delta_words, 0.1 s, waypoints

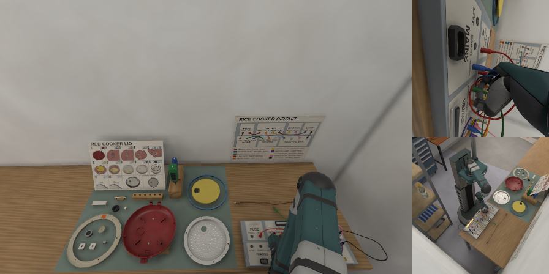R 359 953 332, 72 64 27, -35 0 94, 0, tips 15 35 106, 18 55 109, 7 45 63. Base. Camera 998, 0 66 75, 100 0 0

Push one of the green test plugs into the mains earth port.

R right 1 tipaway 0t506520487i505478483m500499500 B500500500
